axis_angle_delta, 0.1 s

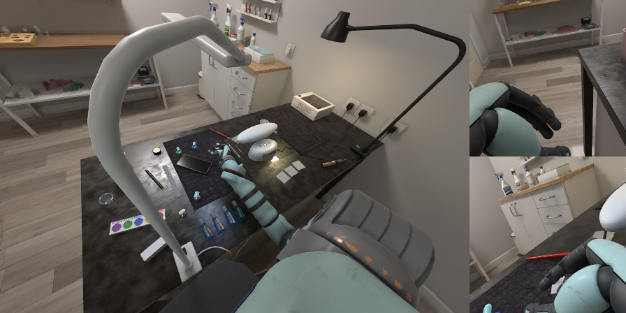R 546 -338 73, 87 28 -40, 30 -95 0, 10, tips 12 23 105, 12 56 106, 6 37 63. L 418 311 117, 10 -56 -82, -99 -17 0, 17, tips 13 -24 104, 20 -54 105, 6 -54 106. Base. Head -40 41. Camera 143 -54 578, 46 -49 -74, -64 -76 11

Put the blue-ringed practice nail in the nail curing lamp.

right position: 4.0 0.7 -1.6; rotation: -0.07 1.00 0.00 0.8; gripper: 1.0; thumb: 0.0 0.0 0.0; index: 0.0 0.0 0.0; middle: 0.0 0.0 0.0
left position: 0.0 0.0 0.0; gripper: 1.7; thumb: 0.0 0.0 0.0; middle: 0.0 -0.1 -0.1
base: 0.0 0.0 0.0
head: 0.2 0.0
